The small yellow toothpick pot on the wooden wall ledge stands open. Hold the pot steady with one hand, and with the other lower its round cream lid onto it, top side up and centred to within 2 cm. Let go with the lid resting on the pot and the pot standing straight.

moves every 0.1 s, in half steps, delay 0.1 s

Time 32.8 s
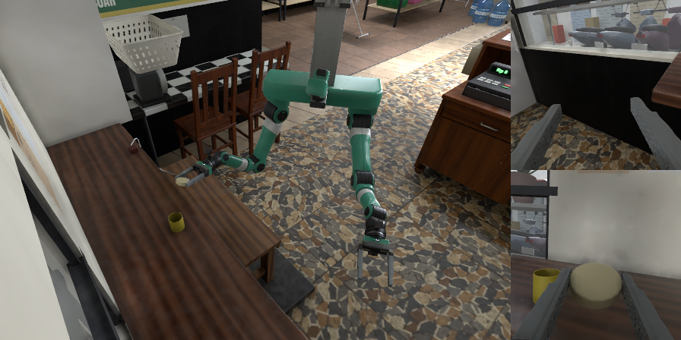C541 R418722490439491421421500561056e500759567 L591723373474517405404500527080e614724491

R514500472500494500500 B500500490
R516500471500494500500 B500500489
R517500469500494500500 B500500488
R520498466500494500500 B500499486
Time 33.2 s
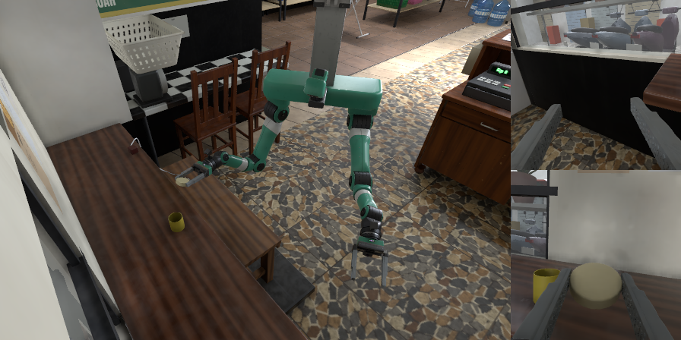C541 R418722490439491421421500561056e500759568 L586723372471517406404500529080e612724490

R519498462500492500500 B500499485
R521500460500492500500 B500500485
R522500457500492500500 B500500484
R526502456500492500500 B500500483
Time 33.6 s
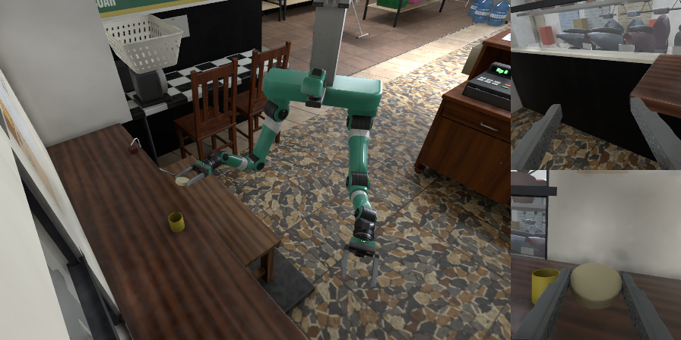C541 R418722490439491421421500561056e500758569 L576723372467517407406500533080e608724488

R526500454500492500500 B500500482
R523500453500490500500 B500500482
R527500450500490500500 B499500481
R529500450500490500500 B499499480
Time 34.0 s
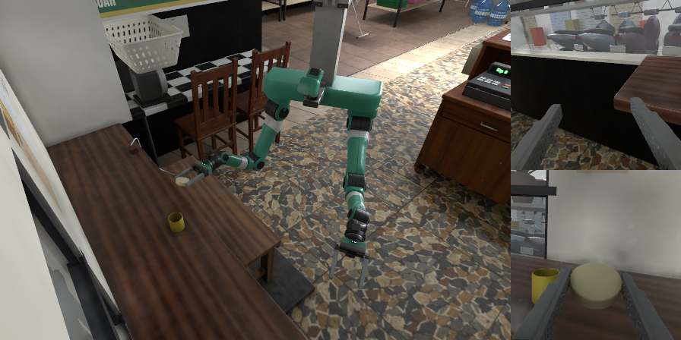C541 R418722490439491422421500562056e500757570 L566723372462517409408500538080e603724487

R531500449500490500500 B500499479
R530500447500490500500 B500500479
R531498441500490500500 B500500479
R533500440500488500500 B500500478
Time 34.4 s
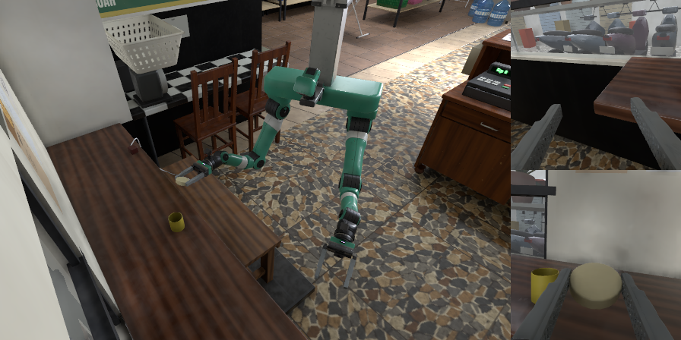C541 R418722491439491422421500562056e500756571 L556723373458517411410500543080e599724485

R533502442500488500500 B500500477
R533500440500488500500 B500500476
R534500438500488500500 B500499476
R536498436500488500500 B500499476
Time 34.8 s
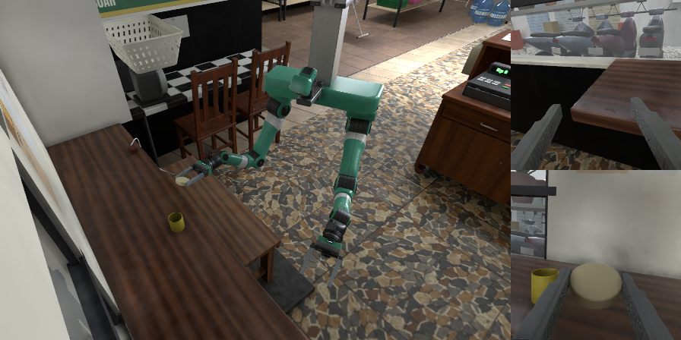C541 R418722491439491422421500562056e499755572 L541723375451517414413500549080e592724484

R536500436500488500500 B500500475
R537498435500488500500 B500500475
R539500433500488500500 B500500474
R537500433500486500500 B500500474
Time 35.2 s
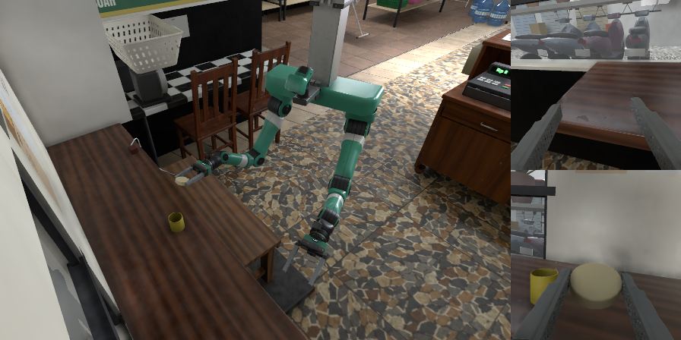C541 R418722491438491422421500562056e500754573 L529723377446517418416500555080e588724483

R537500433500486500500 B500500474
R539500433500486500500 B499499474
R538500431500488500500 B499499474
R538500431500486500500 B500499473
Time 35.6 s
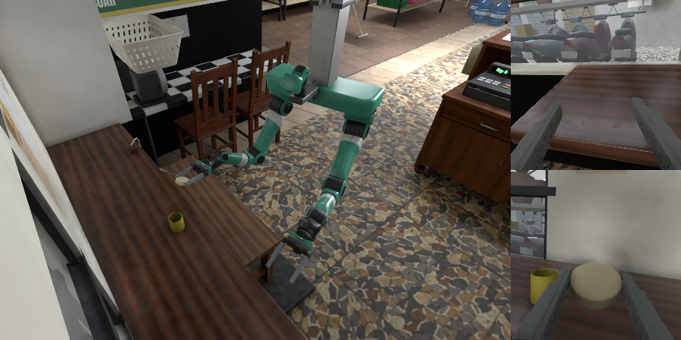C541 R418722491439490422421500562056e500752574 L515723381440517422421500561080e581724482

R538498431500486500500 B500500473
R540500428500486500500 B500500473
R540500430500486500500 B500500473
R542502430500486500500 B500500473
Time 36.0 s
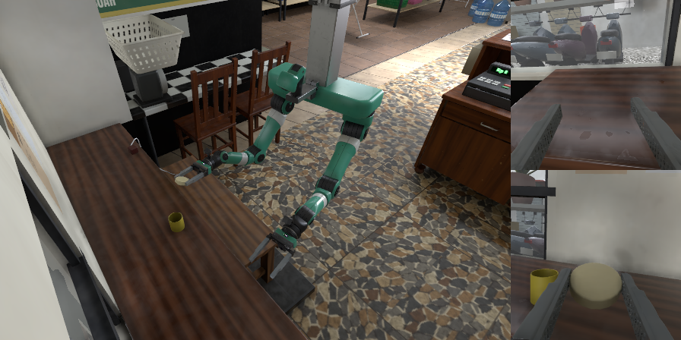C541 R418722491439490422421500562056e500750576 L500723386434517427425500567080e574724482

R538500431500488500500 B500500473
R538500429500488500500 B500499473
R540500430500488500500 B500499473
R538500431500486500500 B500500473
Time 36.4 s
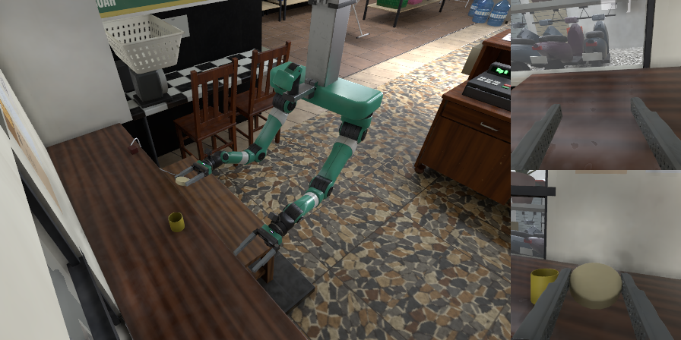C541 R418722491438490422422501562056e501747577 L485723393428517433431500573080e565724482

R539500433500486500500 B500500474
R540500430500486500500 B500500474
R539498433500488500500 B500499474
R537500433500488500500 B500499474
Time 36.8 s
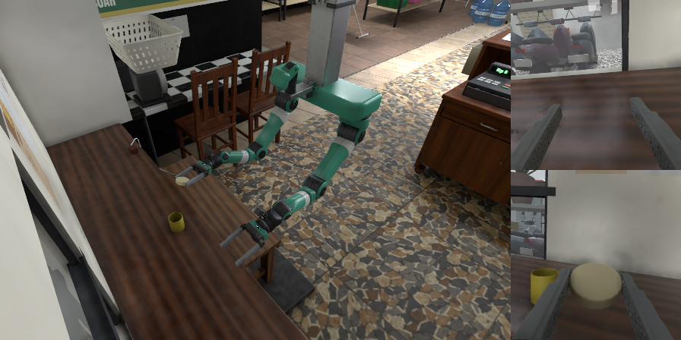C541 R418722491438490422421500562056e501745577 L472723401423517438437500578080e559724483

R537500433500488500500 B500500474
R536500436500486500500 B500500475
R537500435500486500500 B500500475
R536500437500488500500 B500499476
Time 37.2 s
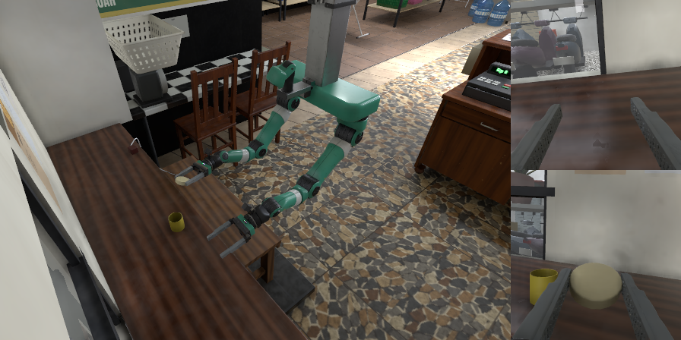C541 R418722491438490422421500562056e502742578 L459723409419517444443500582080e552724485

R534500438500488500500 B499500476
R534500438502488500500 B499500477
R535500440500488500500 B500500477
R533500442500490500500 B500499478
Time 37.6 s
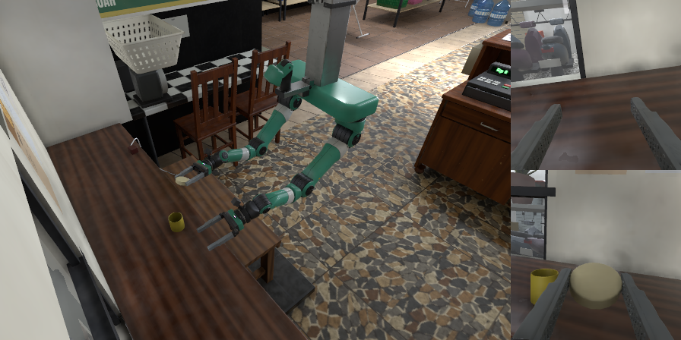C541 R418722491439490422421500562056e502740578 L450723416416517449448500585080e548724486

R529498443500490500500 B500499478
R530500445500490500500 B500500479
R530502447500490500500 B500500480
R528500448500490500500 B500500481
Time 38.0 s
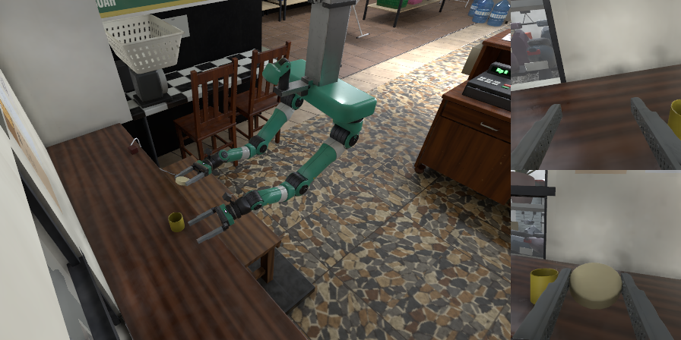C541 R418722491438490422421500562056e503736578 L439723425413517455454500589080e542724488

R527500450500490500500 B500500481
R526498454502490500500 B500500481
R526500454500492500500 B500500482
R524500455500492500500 B500499484
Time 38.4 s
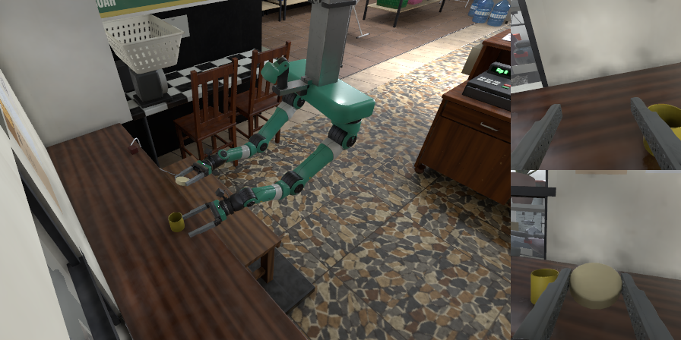C541 R418722491439491422421500562056e503733578 L432723432410517460459500591080e537724490

R522500457500492500500 B500499485
R521500460500492500500 B500500485
R520500464500492500500 B500500485
R520500464500494500500 B500500487
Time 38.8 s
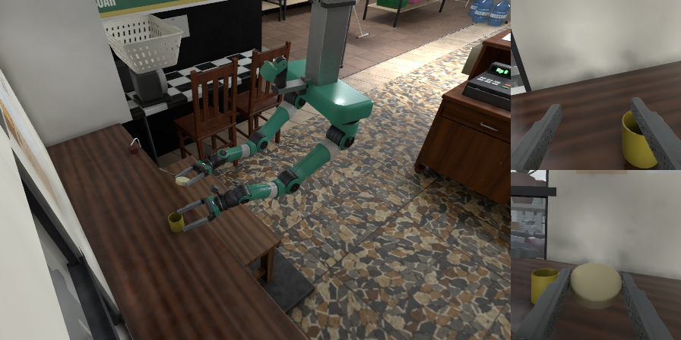C541 R418722491439490422421500562056e503730578 L426723439409517463463500593080e534724492

R518500467500494500500 B500500488
R515500469500494500500 B500500489
R514500472 B500500489
R514500474500496500500 B500500490
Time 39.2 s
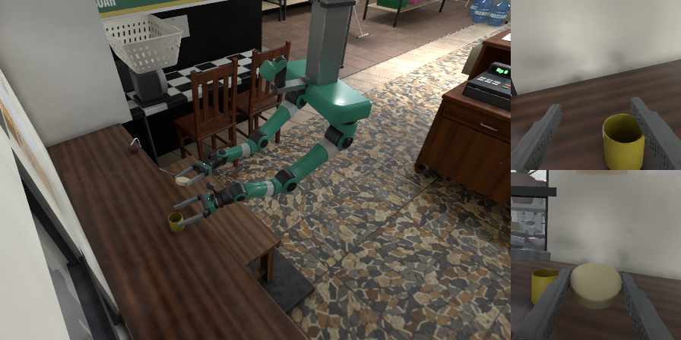C541 R418722491439490422421500562056e504728578 L422723443407517466466500594080e532724493

R513500476500496500500 B500500491
R511500479500496500500 B500500493
R508502484500496500500 B500500494
R507500486 B500500494
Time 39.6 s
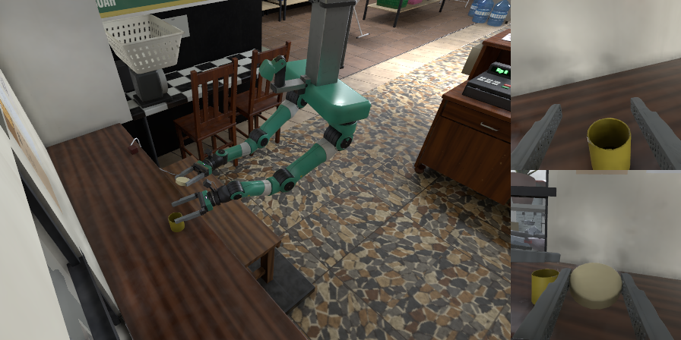C541 R418722491439490422421500562056e504726578 L418723447407517469468500595080e530724494

R507500488 B500500495
R505498488500498500500 B500500496
R504500491
R502500493 B500500499
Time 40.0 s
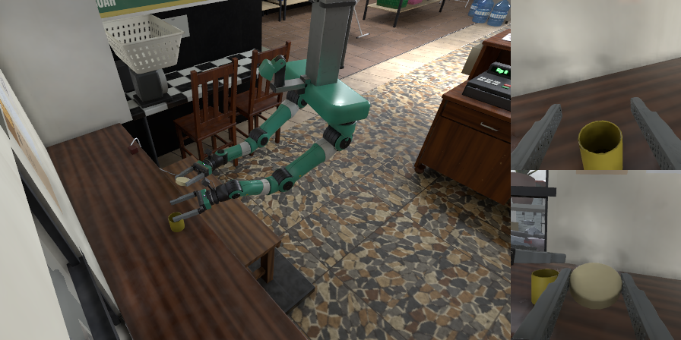C541 R418722491438490422421500562056e504724577 L417723450406517470470500595080e528724495

hold
hold
hold
L500510500
L498524499
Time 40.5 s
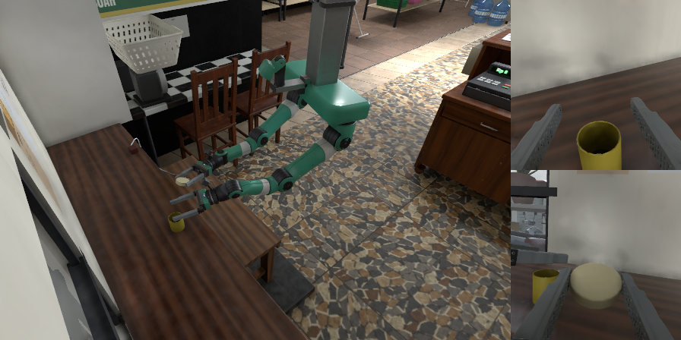C541 R418722490439490422421500562056e504724577 L416723450406517470470500595080e528724495

L496544499500502500500
L496558499
L496562499500504500500
L498560499
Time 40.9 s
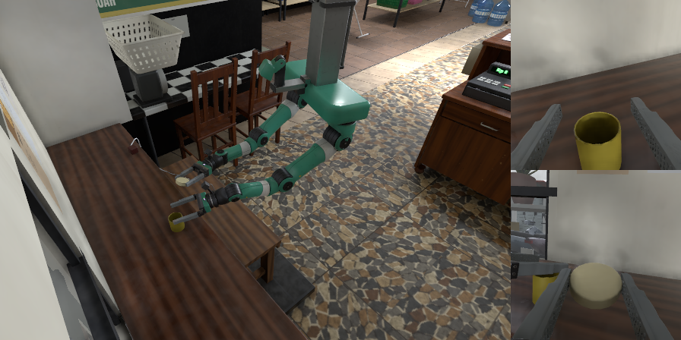C541 R418722490439490422421500562056e504724577 L416729450406517471470500596080e529725495

L498548499
L498536499
L498522499
hold
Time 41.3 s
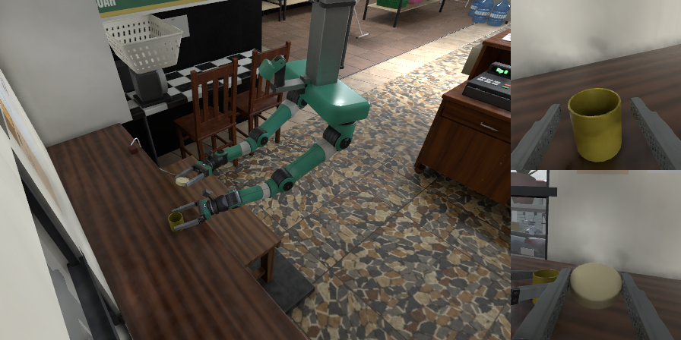C541 R418722490439490422421500562056e504724577 L415738450406517472472500596080e528724494

hold
L500500500
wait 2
L500500500500500500494
hold
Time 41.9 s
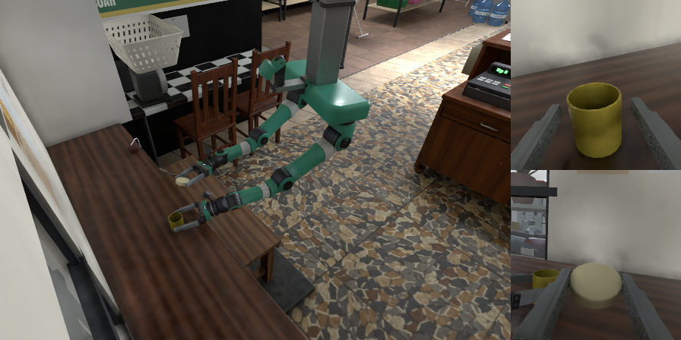C541 R418722490439490422421500562056e504724577 L415739449406517472472500596080e528723494

hold
L500500500500500500494
hold
L500500500500500500494
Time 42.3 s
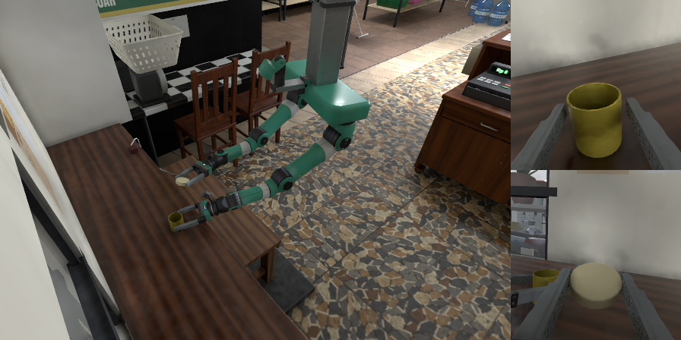C541 R418722490439490422421500562056e504724577 L415739449406517472472500596069e528723494

hold
L500500500500500500494
hold
L500500500500500500493
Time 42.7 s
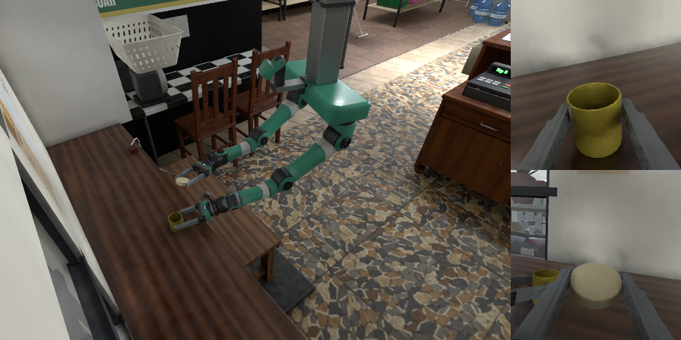C541 R418722490439490422421500562056e504724577 L415739449406517472472500596057e528723494

hold
hold
L503498503
L510496508500502500494
L521494518
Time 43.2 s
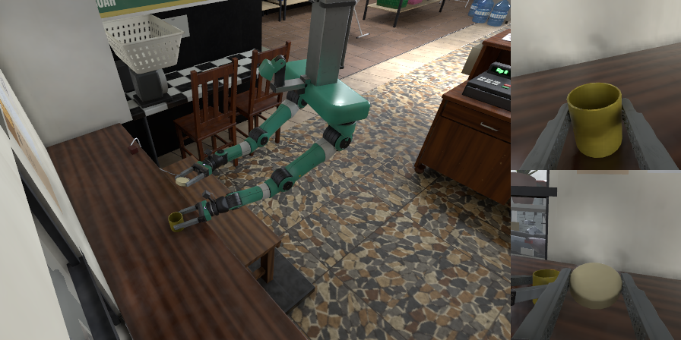C541 R418722490439490422421500562056e504724577 L415739450406517472472500596055e528724494

L533494525
L541496533
L546500536
L541502533
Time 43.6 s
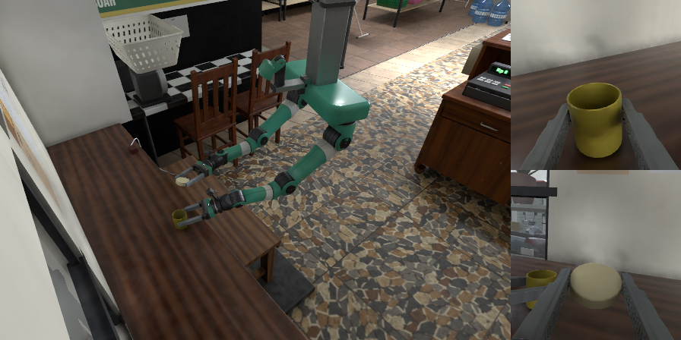C541 R418722490439490422421500561056e504724577 L421738454405518473472500596054e535735498

L533506527
L523506517
L511504510
hold
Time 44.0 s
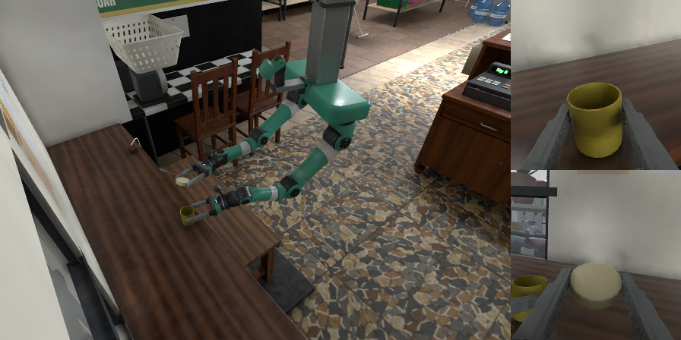C541 R418722490439490422421500562056e504724577 L426739458405517473472500596054e539741500

hold
L500500500
hold
L500500500
R499500504 L497500503 B500500501
R496500509500502500500 L494500508500502500500 B500500504
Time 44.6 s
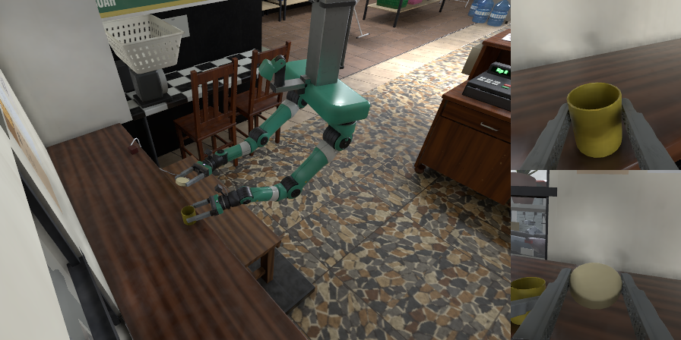C541 R418722490439490422421500562056e504724577 L427739458405517473472500596054e539741501

R492500516 L489500515 B500500507
R487500522500504500500 L484500520500504500500 B500500509
R484500529500506500500 L478500528500506500500 B500500511
R480500536500508500500 L473500533500508500500 B500500514
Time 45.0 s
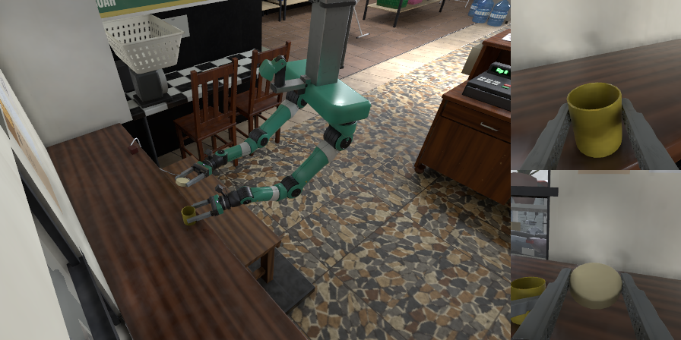C541 R419722490439490421421500561056e504725577 L427739458405517472472500596054e539741501

R478500543500508500500 L469500541500508500500 B500500517
R477500547500508500500 L468500545500508500500 B500500519
R474500552500510500500 L463500550500510500500 B500500520
R471500557500510500500 L460500553500510500500 B500500521
